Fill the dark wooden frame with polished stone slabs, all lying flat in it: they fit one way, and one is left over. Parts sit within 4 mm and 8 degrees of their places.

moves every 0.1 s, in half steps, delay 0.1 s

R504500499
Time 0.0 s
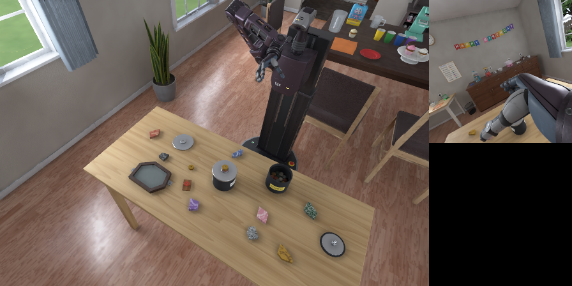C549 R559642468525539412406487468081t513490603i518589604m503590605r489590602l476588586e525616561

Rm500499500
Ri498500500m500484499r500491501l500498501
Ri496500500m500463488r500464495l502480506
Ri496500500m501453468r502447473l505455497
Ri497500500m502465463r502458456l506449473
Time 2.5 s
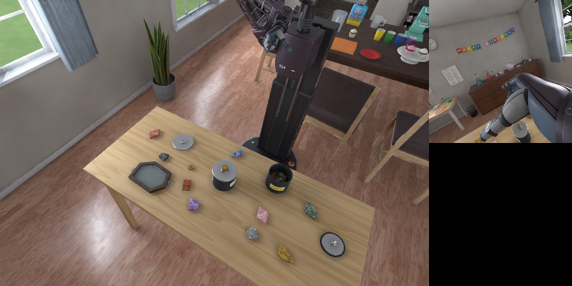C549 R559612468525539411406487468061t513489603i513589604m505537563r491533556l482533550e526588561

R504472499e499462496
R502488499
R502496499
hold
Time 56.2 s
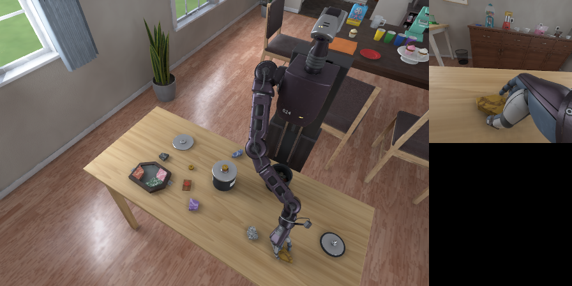C549 R573754329528585456416500446031t512509605i513570605m505537563r492534556l482533550e546694414

Rt500511500i500489500
Rt501505499i501495499m500500499l501500499
Rt501512497i502488497m500500497r500500498l501500498
Rt502519494i503481494r500500497
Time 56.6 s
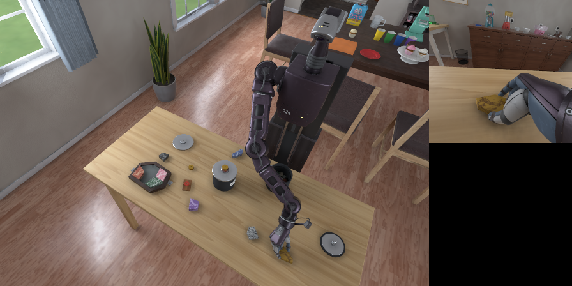C549 R573754329528585456415500447021t512516605i513562606m505537562r492534555l482533549e546694414

Rm500500497l501500498
Rt502521495i502480495m500500497r500500498l500500498
Rr500500498l500500498
Rt502521495m500500497r500500498l500500498
hold
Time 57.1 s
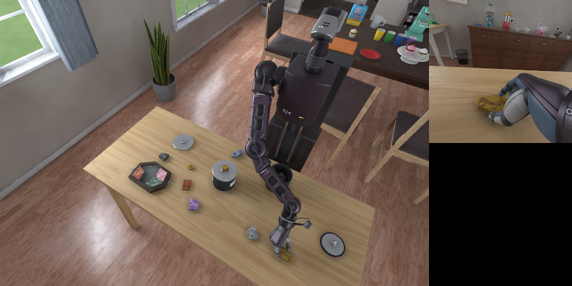C549 R573754329528585456415500447020t512517604i513562605m505537558r492533552l482533547e546694414

Rm500500497r500500498l500501498
R502492501
R502482501
R500468500m500501498r500501498l500501498
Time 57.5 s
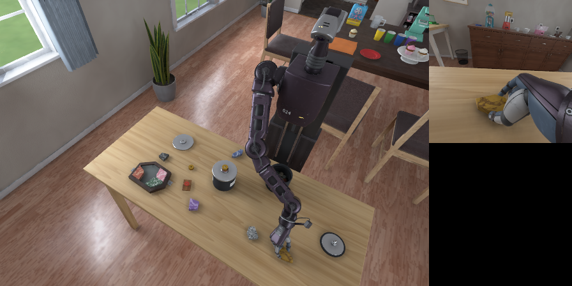C549 R573754329528585456415500447020t512517604i513562606m505537554r492533549l482534545e546694414

R500454500e471486493
R501444502e469482492
R501442502e471482491
R502458501t503520495r499501499
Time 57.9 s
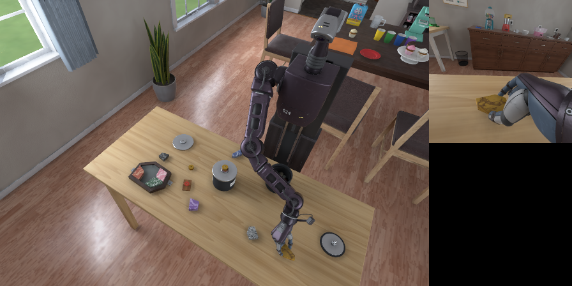C549 R573743329528585456415500447020t512517604i513562606m505538553r492534548l482535543e540690413

R502478499
R502492499
R502496501
hold
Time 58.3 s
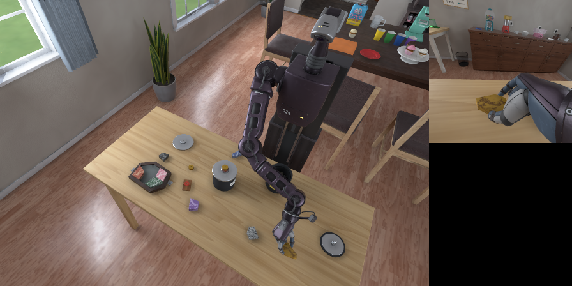C549 R573740329528585456415500447020t513517604i513562606m505538553r491535547l482535543e539690412

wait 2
B500498500
B500492500
B500483500
B500473500
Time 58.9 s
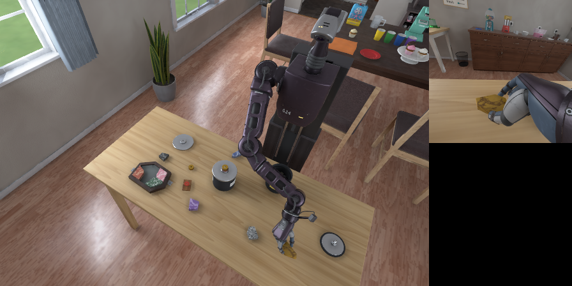C549 R572740329528586456416500447020t513517604i513562606m505538553r491535547l482535543e536690414

B500464500
B500456501
B501448501
B501442500
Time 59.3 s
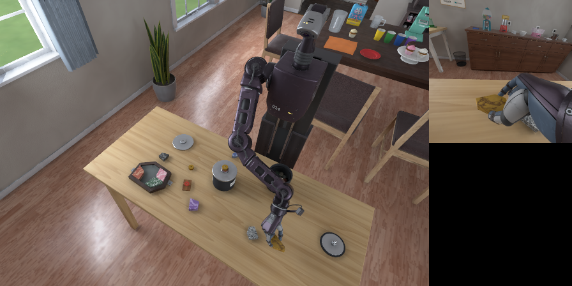C549 R560740336528585456416500447020t513517604i513562606m505538553r491535547l482535543e526690420

B501438500
B500434500
B501432501
B501430501
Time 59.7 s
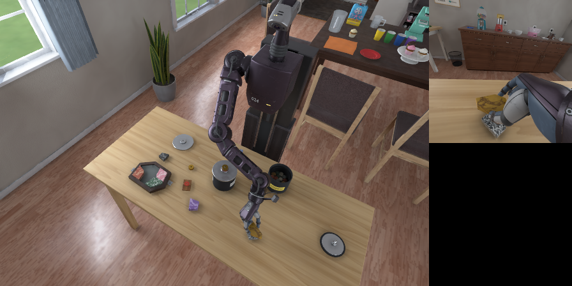C549 R539740349528585456416500446020t513517604i513562606m505538553r491535547l482535543e504690433

B501430501
B500432500
B500436500
B501439500
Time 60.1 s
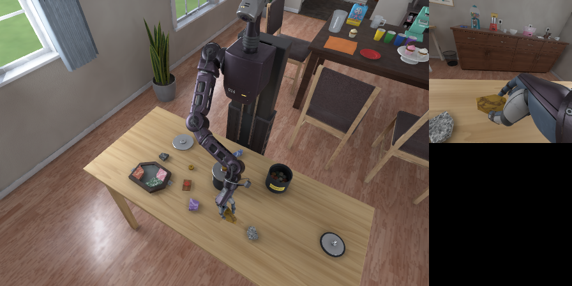C549 R511740366528585456416501446020t513517604i513562606m505538553r491535547l482535543e474690451

B501445501
B501451500
B500458500
B500467500
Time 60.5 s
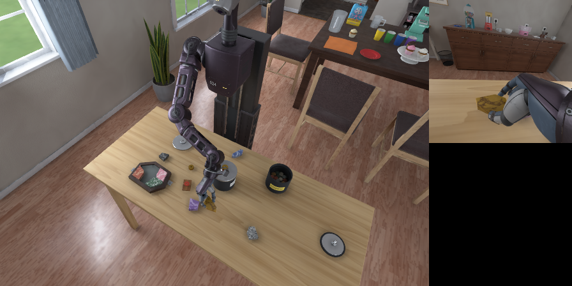C549 R492740377529585456416501446020t513517604i513562606m505538553r491535547l482535543e457690462

B500475501
B500485500
hold
hold
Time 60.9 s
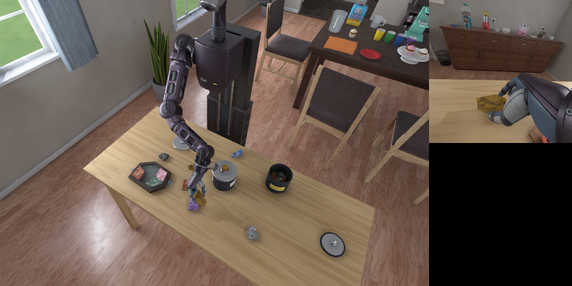C549 R485740382529585456416501446020t513517604i513562606m505538553r491535547l482535543e451690465

hold
hold
hold
hold
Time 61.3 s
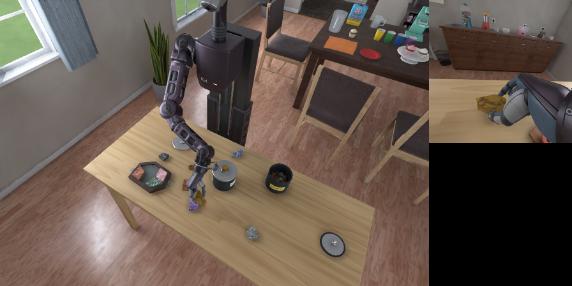C549 R485740382528585456416500446020t513517604i513562606m505538553r491535547l482535543e451690465

hold
hold
R493498506500498500500
R483498513500494500500
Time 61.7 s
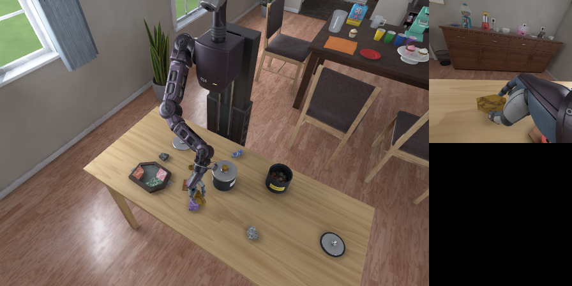C549 R485740382528585456416500446020t513517604i513562606m505538553r491535547l482535543e450690466

R464498527500488500500
R448500537500482500500
R426500549500472500500e393492550
R411500560500460500500e374478564
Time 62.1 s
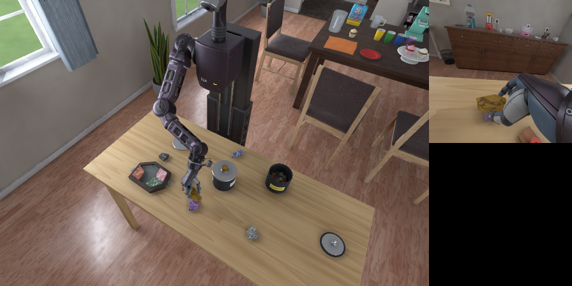C549 R477740387532585459421500438020t513517604i513562606m505538553r491535547l482535543e435690472

R398498567500452500500e367460576
R395498572500446500500e377446579
R397498570500444500500e393430571
R401500569500442500500e409414554
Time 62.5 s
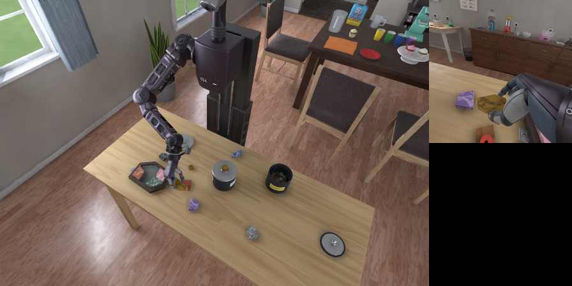C549 R457740401544586472447500415020t513517604i513562606m505538553r491535547l482535543e410680487

R405500563502444499500
R411498560502448499500
R408498556499454498500
R404498558498456501500
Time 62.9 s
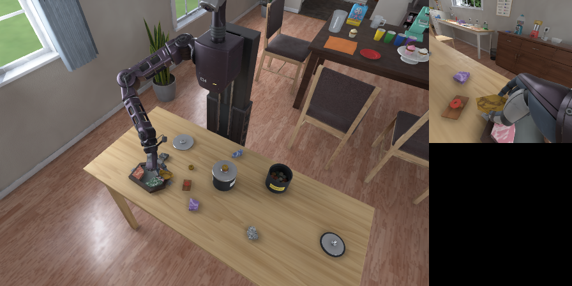C549 R438740415551585491482500402020t513517604i513562606m505538553r491535547l482535543e400659489

R408500556501462502500e498444484
R424504550502468501500e497484503
R447516540502478501500e497512511
R465522524500486500500e500528508
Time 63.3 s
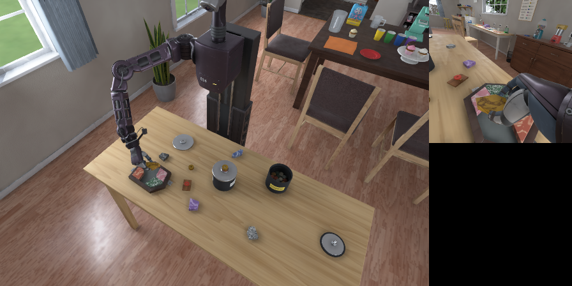C549 R422741425552585502504500400020t513517604i513562606m505538553r491535547l482535543e399653488

R483522513500492500500e502532506
R495516504e503522503
R501508502e502512499
Re501504502
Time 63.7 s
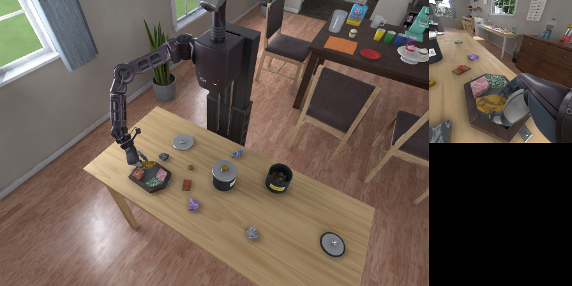C549 R417746428552585506511500401020t513517604i513562606m505538553r491535547l482535543e399658489

hold
hold
R504498499
hold
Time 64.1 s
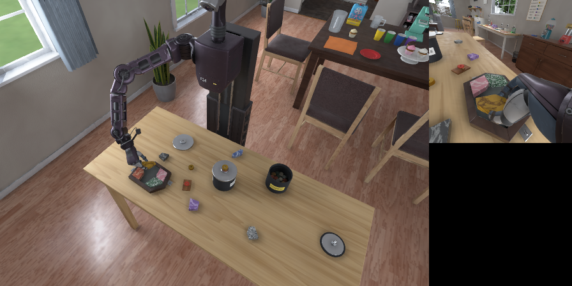C549 R417746428552585506511500401020t513517604i513562606m505538553r491535547l482535543e399659490

hold
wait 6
R502500501500498500500
R502504501500496500500
R502506499500496500500e502514501
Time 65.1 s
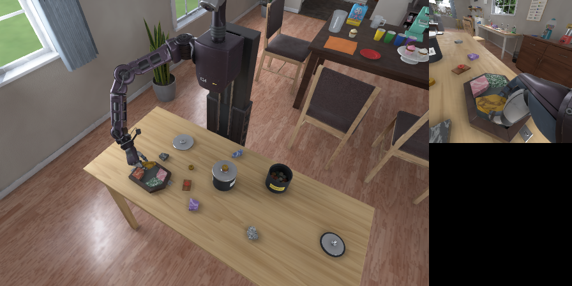C549 R417746428552585506512500401020t513517604i513562606m505538553r491535547l482535543e400659489

R502508499e502516506
R502510501e502516506
R502508501e501516504
R502508501e501516504
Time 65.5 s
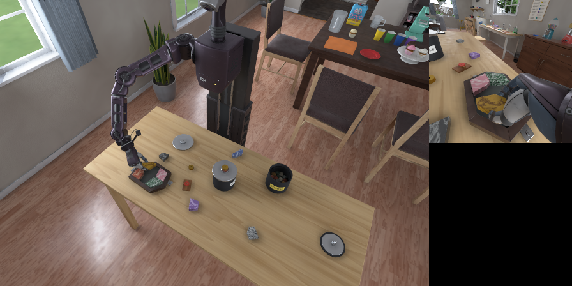C549 R417748428552585507513500401020t513517604i513562606m505538553r491535547l482535543e400661490

R502508501e501516504
R502510499e504512501
R501508502e502514501
R501506502e502510506
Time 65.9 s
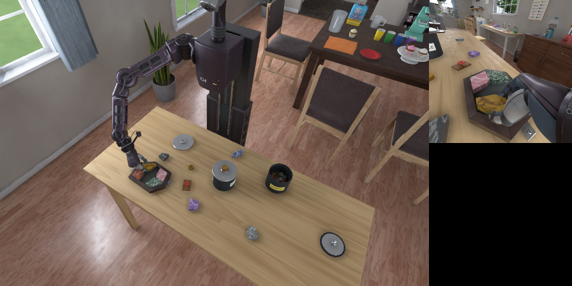C549 R417750428552585507514500401020t513517604i513562606m505538553r491535547l482535543e401665490

R497502505e498508509
R500500506e496506509
R499498504t501520495i502479494r500501500e498504507
Re499502504
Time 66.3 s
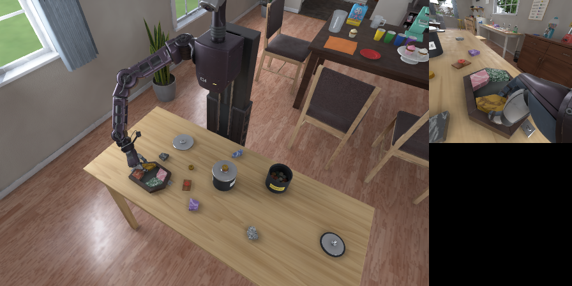C549 R417751429552585507513500401020t513517604i513562606m505538553r491535547l482535543e401666492

hold
hold
hold
hold
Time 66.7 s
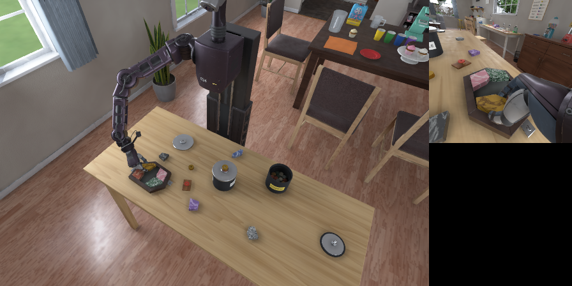C549 R417751429552585507513500401020t513517604i513562605m505538553r491536547l482535543e401666492

Rt501514497i502485497
Rt500504499i500496499
Rt500499500i500501500
Rt500497500i500503500
Rt500494500i500504500
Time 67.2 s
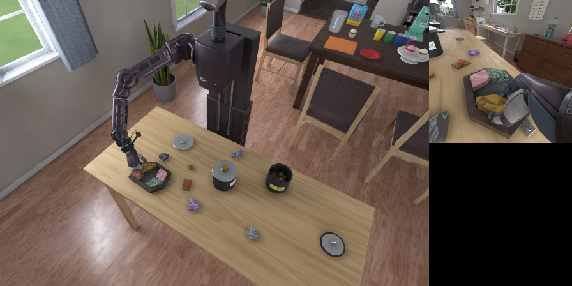C549 R417751429552585507513500401022t513516604i512563605m505538553r491536547l482535543e401666492

Ri500504500m500499504r500498502l501498502
Rt500497500i500502500m500498506r500498505l500499505
Rm500499506r500499504l500499504
Rm500500505
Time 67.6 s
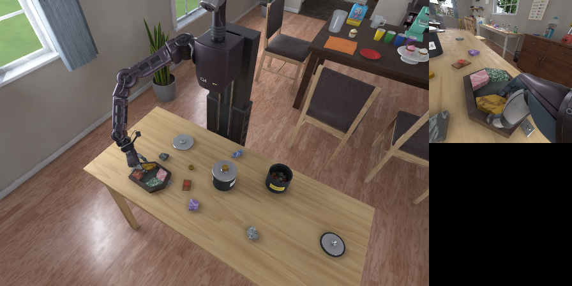C549 R416751429552585507513500401029t513511604i512567606m505537556r491534549l482533545e400666492

R504492501t500501500m500500504r500500502l500500501
R504480501t500494500i500507500l500500501
R502466501t500493500r500500502
R502458501r500500502l501500501
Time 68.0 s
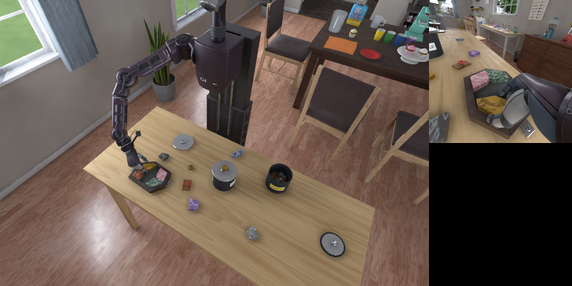C549 R417748429552585507513500401033t513508605i512571606m505536562r491534553l481533548e399663493

R502458499l501500501e485472514
R502468499r500500502l501500501
R502482499l500500501
Rl500500501
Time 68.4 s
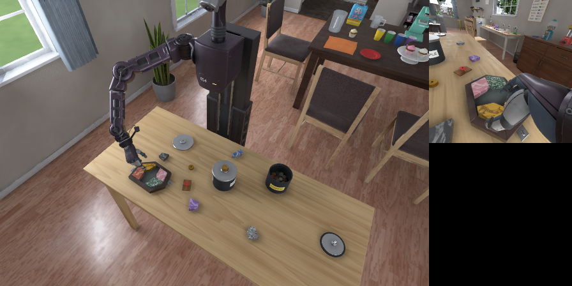C549 R417741429552585507513500401039t513504604i512574606m505536562r492534555l482533549e397658495

hold
hold
B500501500
B500507500
B500518500
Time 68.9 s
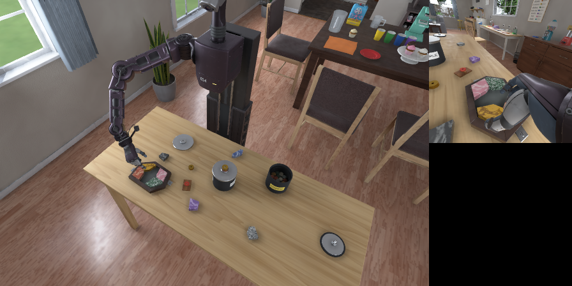C549 R417741429552585507513500401039t513504604i512574606m505536562r492534556l482533550e398658495

B500531500
B500542500
B500552500
B500559500
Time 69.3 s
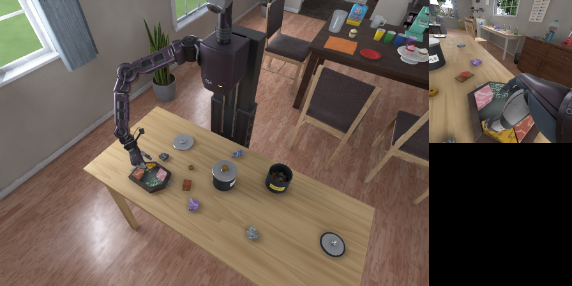C549 R426741423552585507513500401039t513504604i512574606m505536562r492534556l482533550e406658489

B500565499
B500568499
B500570499
B500567500
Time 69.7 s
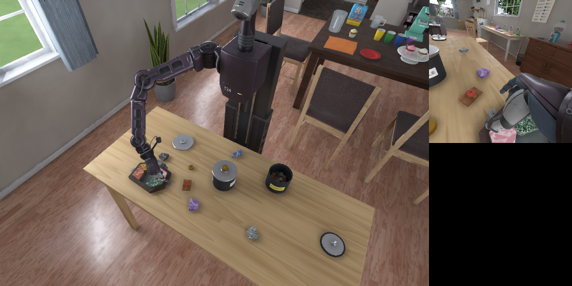C549 R448741410552585507513500401039t513504604i512574606m505536562r492534556l482533550e428658476

B500564500
B500557500
B500548500
B500538500
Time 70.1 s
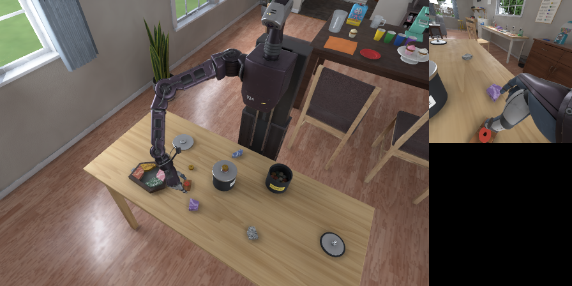C549 R473741395552585507513500401039t513504604i512574606m505536562r492534556l482533550e455658460

B500527500
B500515500
hold
hold
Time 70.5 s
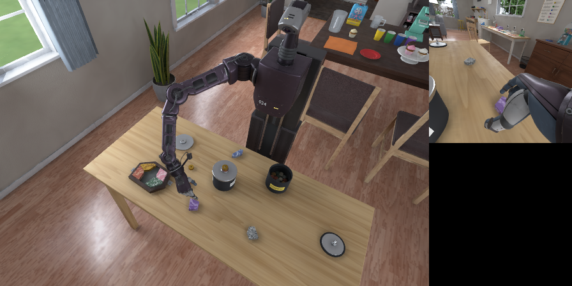C549 R482741389552585507513500401039t513504604i512574606m505536562r492534556l482533550e462658456

hold
hold
hold
hold
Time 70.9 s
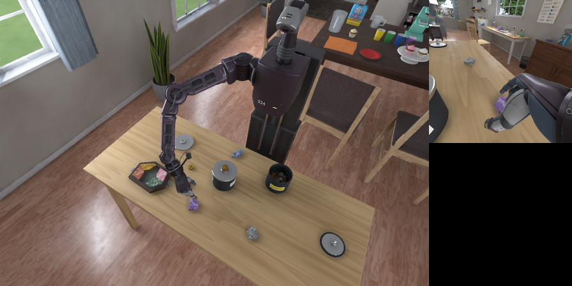C549 R481741390552585507513500401039t513504604i512574606m505536562r492534556l482533550e461658456

hold
hold
R502498499499496504500
R503498497498492507500
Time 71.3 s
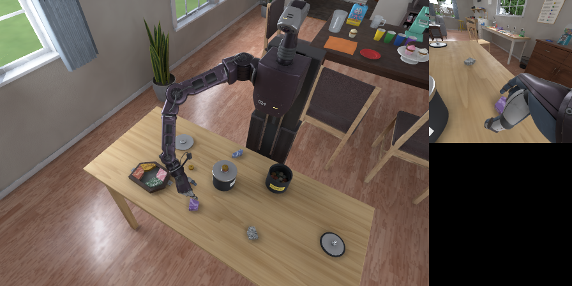C549 R481741390552585507513500401039t513504604i512574606m505536562r492534556l482533550e461658455

R504496493497484513500e504494491
R504494491495476520500
R505492488493468529500
R506492490489460534500e504484484
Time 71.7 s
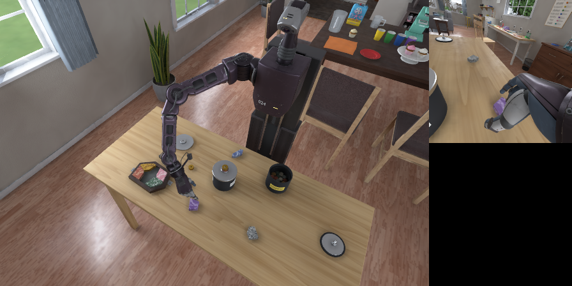C549 R481741388541591511526500404039t513504604i512574606m505536562r492534556l482533550e462656452

R506494490485456535500e504486491
R506496492483454536500e504486491
R506494492478454535500
R504494493476456534500
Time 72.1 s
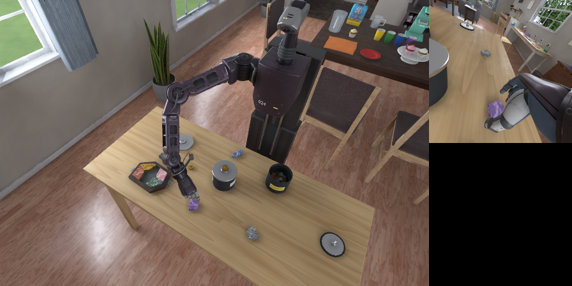C549 R481740387517598510551500414039t513504604i512574606m505536562r492534556l482533550e463654450

R505496495473456530500
R503498495473454528500
R503500495470454527500
R503500495467454524500
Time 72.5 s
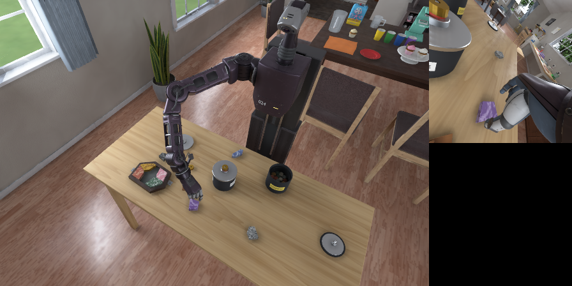C549 R480740384493599490578500438039t513504604i512574606m505536562r492534556l482533550e462653452

R501502496466456520500
R499502496465456518500
R499506496462456514500
R499508498464458512500
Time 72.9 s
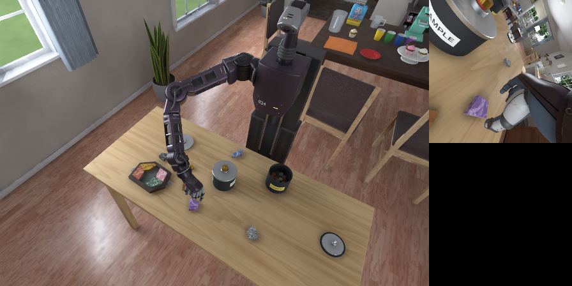C549 R480740382486592463594500466039t513504604i512574606m505536562r492534556l482533550e461661458

R500510500471466508500
R500508500476474504500
R502510499486484502500
R502512499492492502500
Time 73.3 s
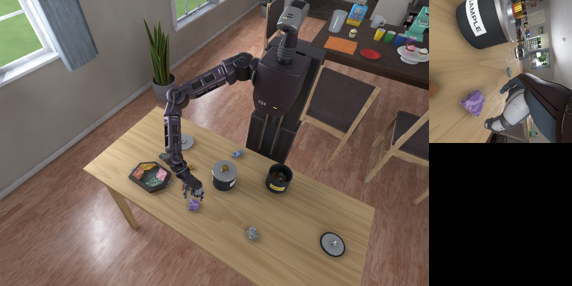C549 R479742381493582444599500488039t513504604i512574606m505536562r492534556l482533550e462668462

R504508499
hold
hold
hold
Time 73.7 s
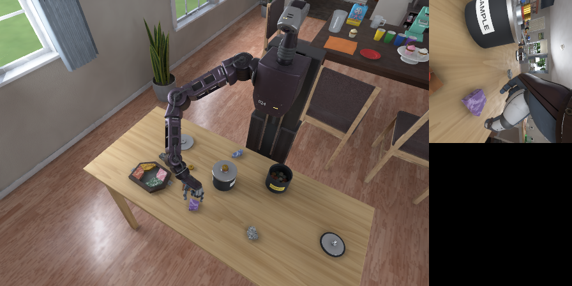C549 R480743381494581442599500489039t513504604i512574606m505536562r492534556l482533550e463670462

hold
R502508499
R502518499
R502532501
R502542501
R502542501t500506500i501495500r500500499
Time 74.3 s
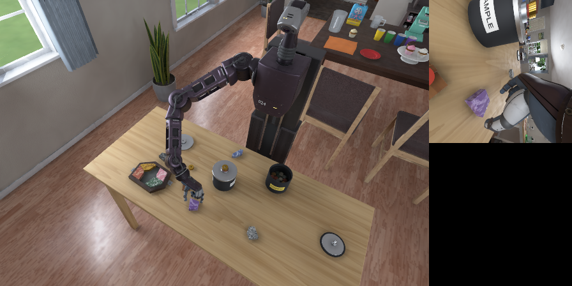C549 R479747381494581442599500489039t513504604i512574606m505536562r492534556l482533550e464672461

R502532499t500502500i500498500r501500500
R502520501t500507500i500494500r500500499
R502512501t500499500i500501500r500500501
Ri500502500
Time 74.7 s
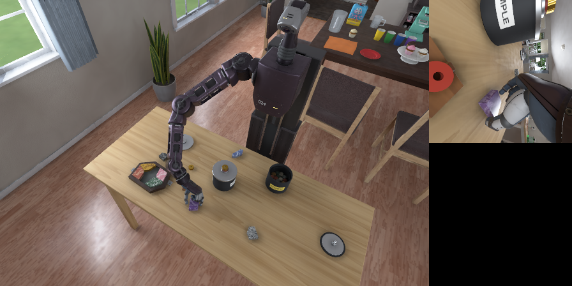C549 R479754381494581442599500490033t513508604i513571606m505536562r492534555l482533550e467677459

hold
hold
Rt500512500i500489500
Ri500489500r500500499
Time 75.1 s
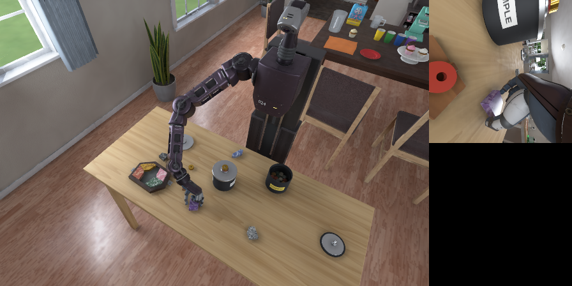C549 R479754381494581442599500489032t513509605i513570606m505536562r492534556l482533550e468678459

Rt500511500i500489500
Rt500502499i500497499
Rt500509498i501489498m500500498r500500498l500500498
Rt501517496i502482496m500500497r500500497
Rt501519496i502482496l501500498
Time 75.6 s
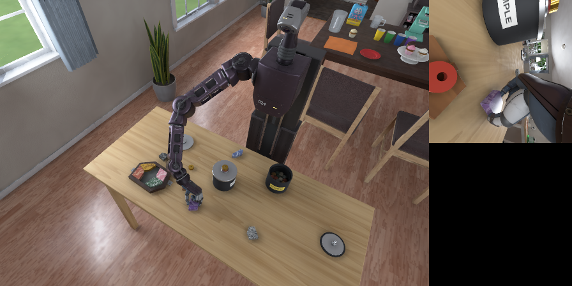C549 R479754381494581442599500489023t513514604i512564605m505536560r492534554l482533548e468678459

Rt501521496i502480495m500500497r500500498l501501498
Rr500500498
Ri503480495m500500497r500500498l500500498
Rr500500498l500500498
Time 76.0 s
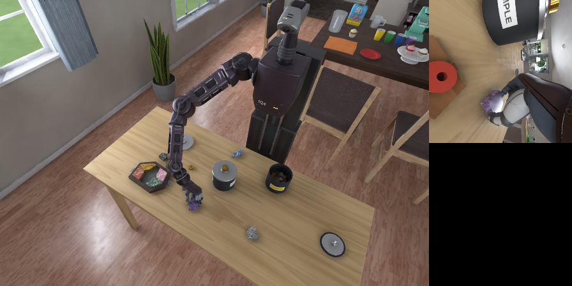C549 R479754381494581442599500489023t513515604i512564605m505536558r492534551l482534546e468678459

R502498499
R502492499m500500498r500500498l500500498
R502482499
R501470502
